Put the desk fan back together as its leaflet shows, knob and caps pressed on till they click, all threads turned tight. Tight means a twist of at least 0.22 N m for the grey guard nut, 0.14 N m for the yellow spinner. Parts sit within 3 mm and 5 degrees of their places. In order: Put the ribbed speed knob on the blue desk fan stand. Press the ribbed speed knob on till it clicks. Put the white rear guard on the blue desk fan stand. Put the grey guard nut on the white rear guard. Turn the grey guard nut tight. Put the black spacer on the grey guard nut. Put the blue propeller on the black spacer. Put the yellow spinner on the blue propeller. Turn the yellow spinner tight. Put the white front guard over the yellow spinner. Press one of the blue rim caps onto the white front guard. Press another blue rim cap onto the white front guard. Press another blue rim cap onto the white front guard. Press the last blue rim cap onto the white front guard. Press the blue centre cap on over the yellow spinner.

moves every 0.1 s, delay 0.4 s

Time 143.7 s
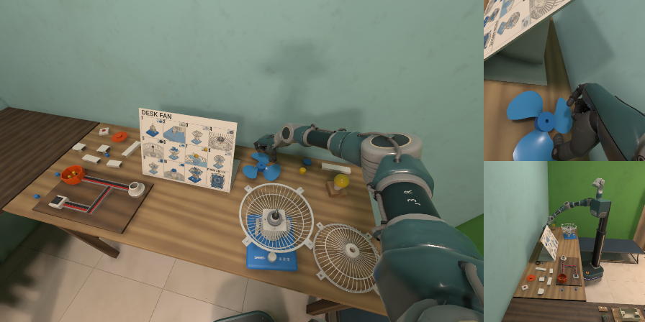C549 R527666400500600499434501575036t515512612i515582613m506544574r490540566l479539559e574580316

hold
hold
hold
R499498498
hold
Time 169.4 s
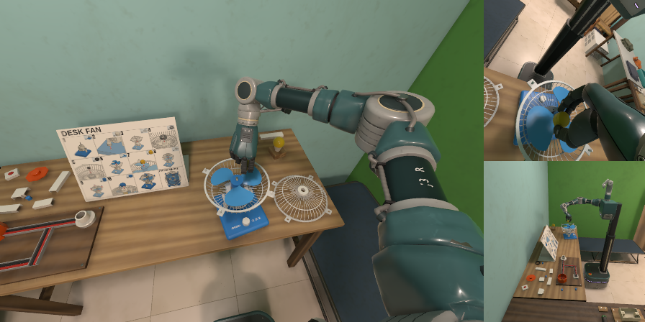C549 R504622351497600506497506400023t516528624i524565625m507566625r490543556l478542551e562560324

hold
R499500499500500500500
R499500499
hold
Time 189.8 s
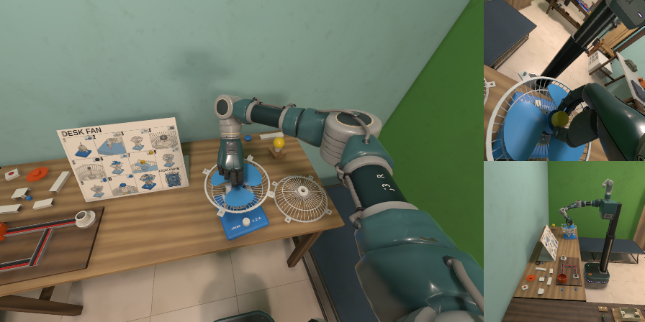C549 R498632347499600499510499401026t516526625i524567625m506567625r490540566l479539559e555569324

R500499498500559500500t505519494i499490497m500492497l500500498
R500499498500559500500t505518495r500500497l500500498e551498478
R500499498500559500500t505517495i498491498m500493498l500500498
R500499498500559500500t505516495i498492498m499494498r500501497l500501498e541486478
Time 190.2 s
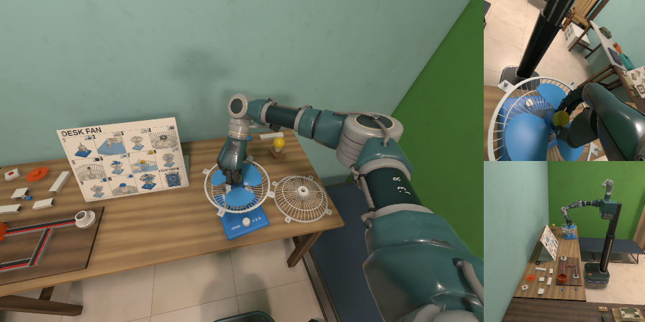C549 R498632347500600500442500419022t513529624i524566625m506565624r490540561l479540555e569570321

R500499498500552501500t505515496l500501498e532480482
R499499497500543501500t504514496i499492498r500501498
R499499497500537501500t504513497r500501498l500501499
R499499497500534501500m500495499l500501499e508485495
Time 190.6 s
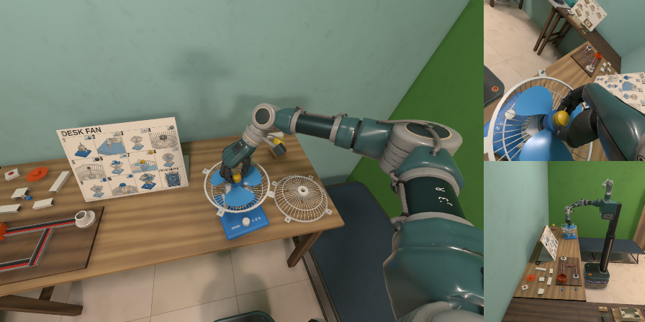C549 R498632348501600500403501477022t514529624i524566625m506565624r490540559l479540553e587567312

R498499496500533501500r500501499
R498499496500532500500t504512497r499502499
R498499496500532500500t504511497i499493498m500496498e500503500
R498499496499537500500t504510497
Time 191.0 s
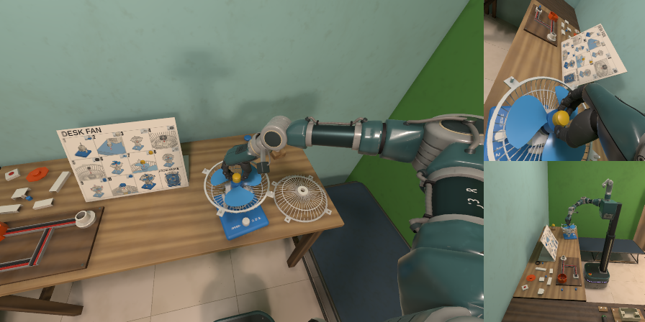C549 R498632348500600500405501532023t515529624i524567625m506565624r490542556l478541551e593560309

R498499497500543500500t504509498
R497499497500549500500t504510497
R497499497500554499500t503512497i498491498m500494498e469515519
R497499498500557499500t503513496
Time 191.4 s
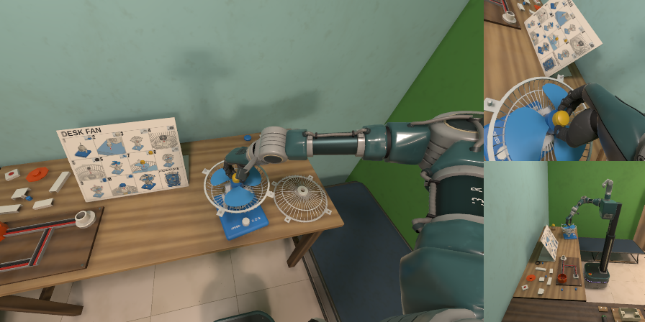C549 R498632348500600499430501571023t515529624i524567625m505566624r490543556l478542551e593561309

R497499499500558499500t503514496e451512523
R497499499500550499500
R498499499501530499500
R498499499
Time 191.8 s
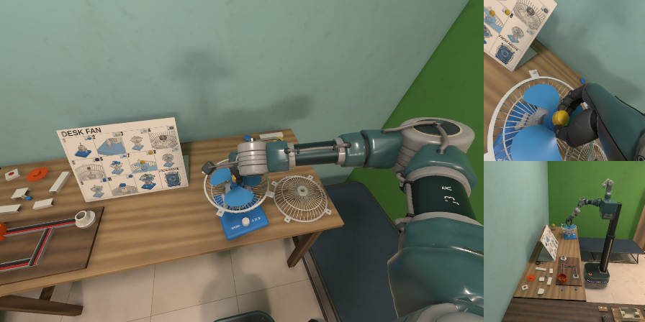C549 R498632348500600499505501600023t515528624i523567625m506565624r489543556l478542551e581568316

Rt503513497
hold
R498499499t503511497i499493498m500496499
R498499499500499500500t501505499i500497500m500498500
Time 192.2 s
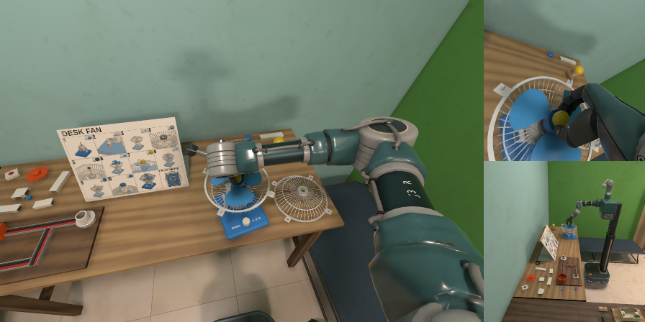C549 R498632347500600500540500591023t515528624i523567625m505565624r489543556l478542551e571571320

R498499499500498500500t500500499i500501500m500501500
R498499499500496500500t500499500i500501500
R498499499500493500500t500499500i500502500m500502500
R499499499500477501500t500498500i500502500m500502500
R500500498500459501500i500502500m500502500e538488485
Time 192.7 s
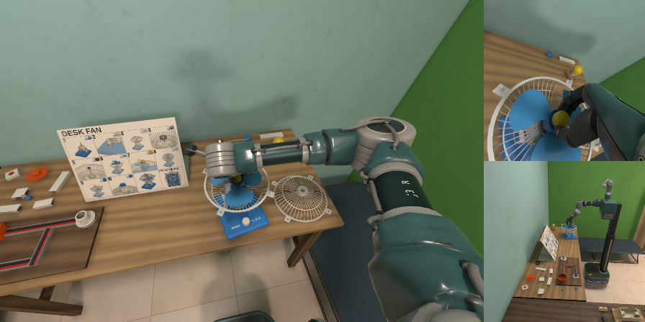C549 R498632348500600500539500592024t515527624i524567626m505566625r489543556l478542551e570571320

R501500497501447501500
R500499497501443501500t501499500e543483478
R500499498501446501500t500499500r500499502l500499501
R499498499501450501500t500499500m501501500r501497503l501497503e523479486
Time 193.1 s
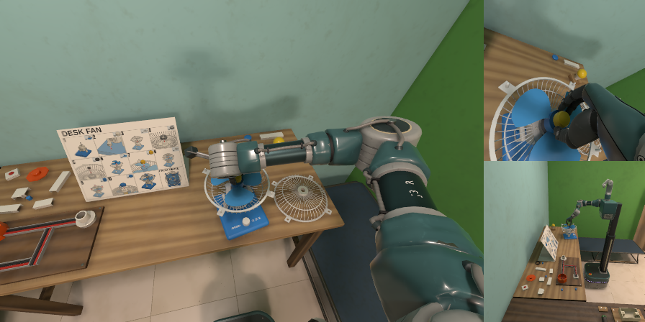C549 R498632348500600499519501598029t515526624i523569626m505568625r489543556l478542551e578569317

R499499499501455501500r501497503
R499498500501461501500r500499502l501499502
R499499500500467501500r500500502
R499499500500469501500t500499500r500500502l500500502
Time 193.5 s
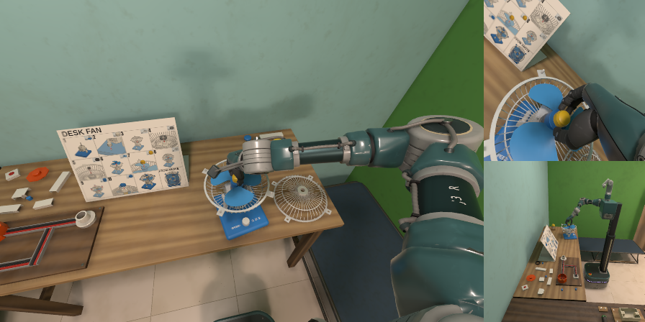C549 R498632347501600499439501580031t515524624i523570626m506570625r490542558l478540552e591562311

R499500500501469501500r500500502
R499500500501468500500m500500501r500500502l500500502e497516502
R499500499500468500500r500500502e497531501
R499500499500465500500r500500502l501500502
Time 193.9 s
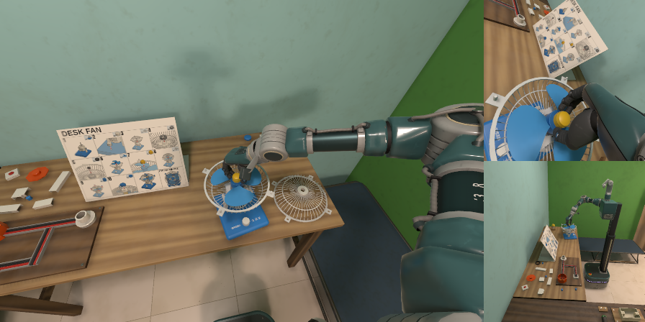C549 R498632347501600499411501545031t515524624i523570626m506570625r490541560l479539554e592556310

R500500499500457500500r500500502
R499500499501449500500m500501500r500500502l500500502
R498500498501445500500r500500502l500500502
R498500498500443500500r500500502
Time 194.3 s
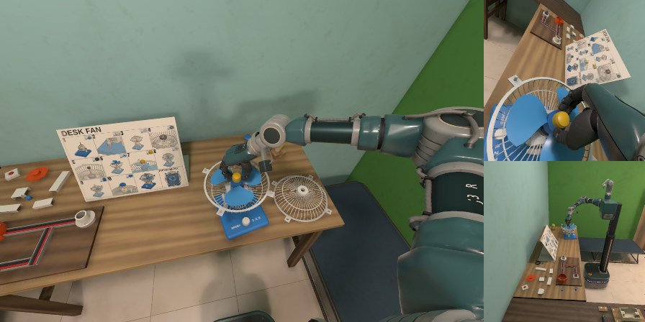C549 R498632348500600500400500502032t515523624i523570626m506570626r490540563l478539556e590564311

R498499499500443499500e448503521
R499499499501443499500t500502501i500496500m500496500
R499499499501442499500t500504501i500495500m500494500e450493514
R500499498501447499500t500505500
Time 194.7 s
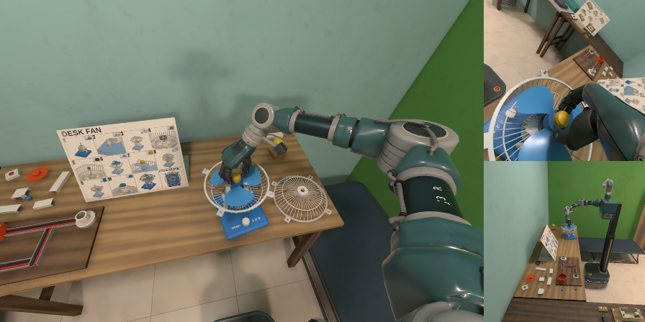C549 R498632347499600500429500429033t515523624i523570626m506571626r490540565l479539559e576570318

R500499499501467499500t500505499i500497499m500497499
R500500499501492498500t501511497i499494498m500496498r500500498l500501498
R501500499501522498500t501514496i499492498m500495498r500500497l501500497
R501500499500545499500t501512497l501500497e532504493
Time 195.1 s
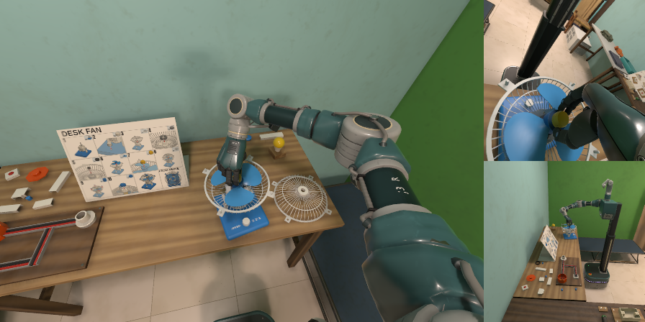C549 R498632347499600499499499400026t515525625i524567626m506566626r490540566l479539559e557569324

R501499499500557500500t502512497r500500497l501501497
R501499499500559500500r500500497l501500498e551502483
R500500499500559500500t504511497l500500498
R500500498500559500500t504510498i499494499r499500497l500500498e549496478
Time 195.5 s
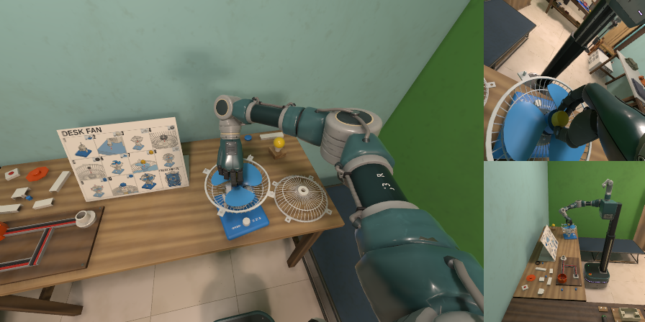C549 R498632347500600500490500401023t514528624i524566625m506565625r490540564l479539557e562570323

R501499498500559500500t504509498l500500498
R501499498500557501500m500497499r500501497l500501498e537483480
R500499497500548501500t504507498i499495498
R500499497500540501500t504506499m500498499l500501499e517481490
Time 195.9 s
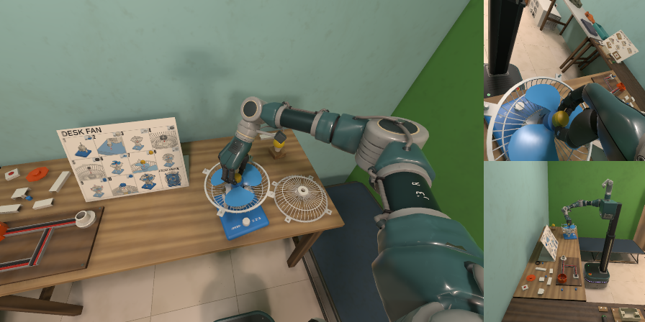C549 R498632348500600500421500439023t513527624i524565625m506565625r491540561l479539554e581570316

R499500496500535501500t504505499m500497499r499502499
R499499496500533500500t504508499i500494499m499496499e506482497
R499499495500532500500t504511497i499492498m499494498l500501500
R498499495499532500500
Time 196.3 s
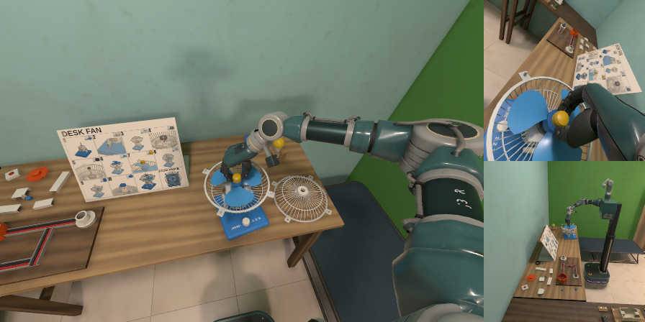C549 R498633348501600500400501507023t514527624i523566626m506565625r490541557l479540552e592563310

R498499495499534500500t504510498m500495498r500500499l500501499
R498499496500539500500t504508498
R497499496500545500500e486515509
R497499496500551500500i499493498e473514516
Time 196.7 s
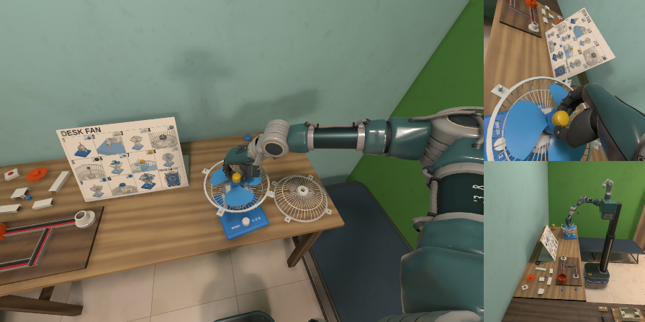C549 R498632348501600500414501551023t514528624i524566626m506565625r490543557l478541552e593559309

R497499497500555499500i499492498r500501500e464513521
R497499498500557499500
R497499498500558499500e451517521
R497499498500543499500t503510498
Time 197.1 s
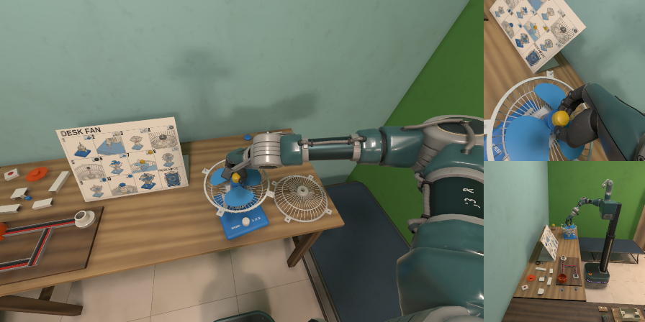C549 R498632348500600499456501590023t515528624i523566626m506565625r490543556l478542551e588565312

Rt503511498
R497499498500505500500
hold
Rt504509498i499494498m500497499
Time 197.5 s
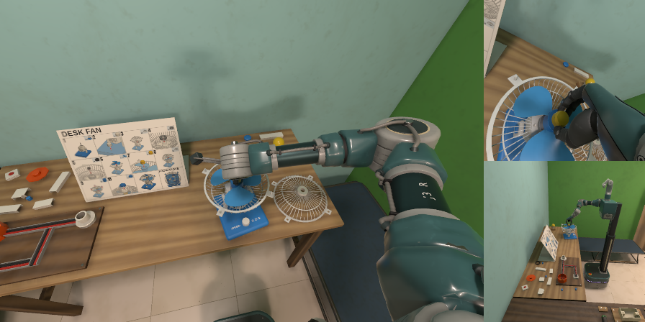C549 R498632348500600500536500593023t514527624i523566625m506564625r490543556l478542551e572571320

Rt502506499i500496499m500498500
R497499499501498500500t501501500i500499500m500499500
R497499499501497500500t500499500i500501500m500500499
R498499498501495500500t500499500i500501500m500501500
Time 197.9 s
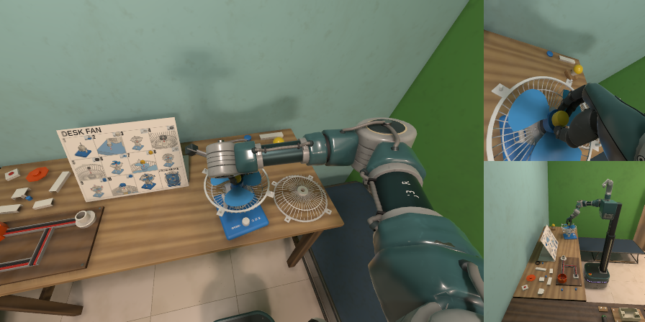C549 R498632348500600499541501591023t514527624i523566625m506564625r490543556l478542551e570571320

R498499498500487500500t500498500i500502500m500502500
R498499498500469500500t501498500i500502500m500502500e527488491
R499500498500453501500t500497500i500503500m500503500
R500499498501444501500t500498500
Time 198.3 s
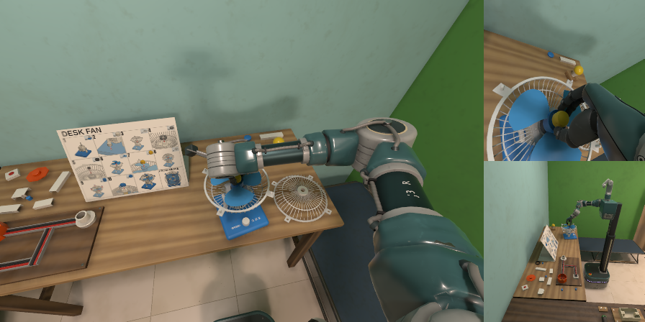C549 R498632348500600500538500593026t514526625i524568626m506566625r490543556l478542551e571571320

R500499498501444501500i500501500e541484478
R499498499501448501500r500499502l500499501
R499499499501452501500r500500503e520477488
R499499499501458502500r500500503l500499501
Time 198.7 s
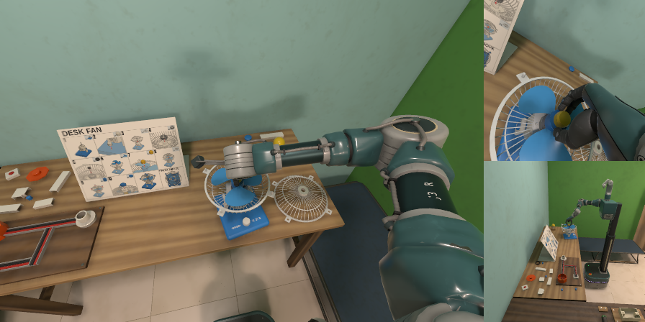C549 R498632348501600499472501596032t514523625i524571626m506570625r490543556l478542551e584567315

R499498500501464502500t501500500r500500503l501498505
R499499500500467501500m501500500r500497504
R499499500501469500500l501499503
R499499501501469500500r500500502l500500502e496508503
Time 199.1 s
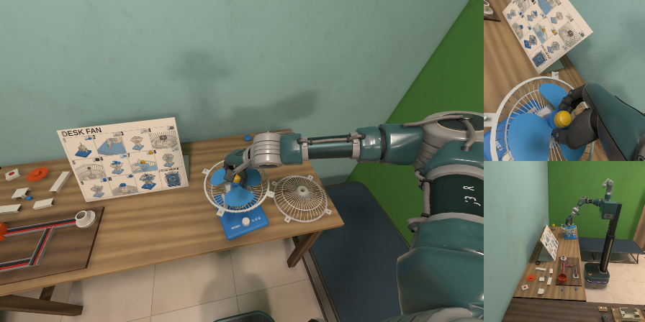C549 R498633347501600500424501565033t514523625i524571626m506570625r490543559l478541552e592559310

R499500500501468500500m500501500r500500502e498525501
R499500499500467500500r500500502l500500502e496536501
R500500498500462500500r500499503
R499500498500454500500l501500502
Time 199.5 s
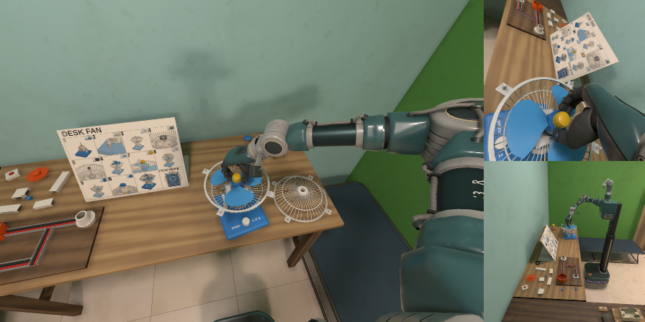C549 R498632348501600500403501526033t515523625i524571626m506570625r490541563l478539556e591556311

R498500499500447500500
R497500499500444500500
R498500499501443500500e451504522
R499500498501442500500
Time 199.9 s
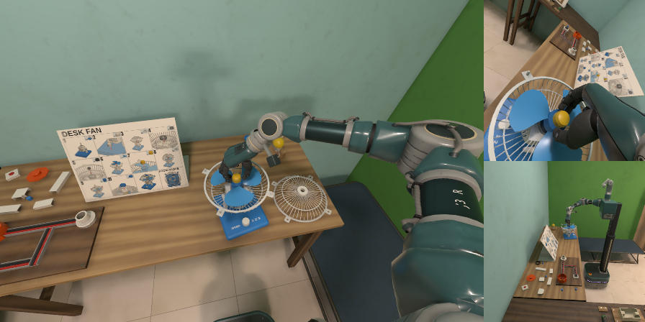C549 R498632348500600500404500473033t515523625i524571626m506571625r490540566l478539559e586568313

R499498498501442499500t500506500i500494500m500495500e448495517
R499499498501443499500
R500499500501455498500m500495500
R500500499501475498500t500506498i499498499m500499499r500500499
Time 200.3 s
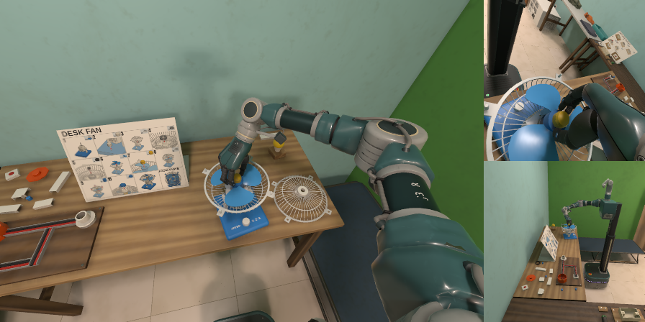C549 R498632347499600500452499412033t515523625i524571626m506571625r490540566l479539559e569571321

R500500499501504498500t500512496i499495498m500497498r500500497l500500497e500498500
R500500499501533499500t500513496i499494498m500497498
R501500499500551500500t500514496i499493498m500496499r500500497l501500497e539503491
R500499499500558500500t501517495i499491497m500495498r500500497l501501498
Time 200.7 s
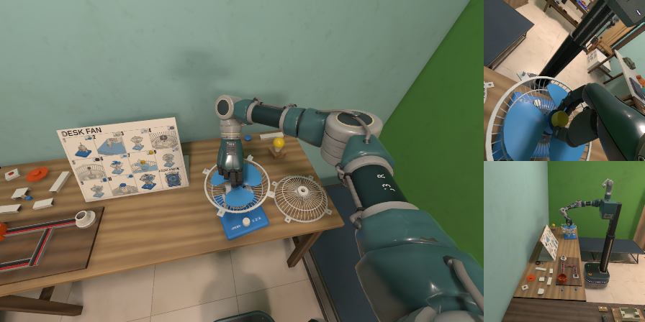C549 R498632347499600499510499401025t516527625i524566626m506566625r490540566l479539559e555569324

R500499498500558500500t503518495m499494498r500500497l501501498
R499499498500558500500t504518495i499490498m499492498r500500497l500500498e549499480
R500499498500558500500r500500497l500500498
R500499498500559500500i498491498m500493498l500500498e543486478
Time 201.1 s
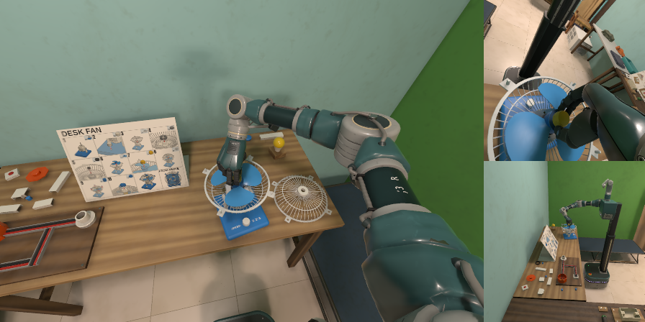C549 R498632347500600500453500412022t513528624i524566625m506565624r490540562l479540556e568570321

R499499498500554501500t504516496i498492498m500495498r500501498l500501498e533481482
R499499498501544501500t504513497i498494498m500496498r500501498
R499499498501537500500t504511497l500501499
R499499497500534500500t504509498i499495499m500497499r500501499l500501499e507482496
